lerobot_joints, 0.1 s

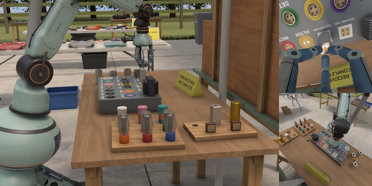R joints -28 15 88 -6 67 -13, 438 223 158, -1 0 -100, 73 68 -1, 13, tips 0 -15 145, 12 7 145, -12 7 145. Torso joints 148. Base. Camera 188 -1429 459, 13 96 -26, 99 -14 -2
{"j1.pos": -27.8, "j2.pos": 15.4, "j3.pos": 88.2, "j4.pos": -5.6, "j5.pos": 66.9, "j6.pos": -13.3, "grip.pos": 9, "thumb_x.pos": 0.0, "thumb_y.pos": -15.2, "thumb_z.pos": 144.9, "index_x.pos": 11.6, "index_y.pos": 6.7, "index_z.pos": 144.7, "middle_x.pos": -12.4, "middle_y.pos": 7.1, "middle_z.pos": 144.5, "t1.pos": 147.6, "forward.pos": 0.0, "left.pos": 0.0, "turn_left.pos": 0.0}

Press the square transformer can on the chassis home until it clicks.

{"j1.pos": -27.7, "j2.pos": 15.5, "j3.pos": 88.5, "j4.pos": -5.6, "j5.pos": 66.5, "j6.pos": -13.3, "grip.pos": 8, "thumb_x.pos": 0.0, "thumb_y.pos": -14.4, "thumb_z.pos": 144.7, "index_x.pos": 9.8, "index_y.pos": 5.6, "index_z.pos": 144.4, "middle_x.pos": -10.6, "middle_y.pos": 6.4, "middle_z.pos": 144.3, "t1.pos": 147.6, "forward.pos": -0.1, "left.pos": 0.1, "turn_left.pos": 0.0}
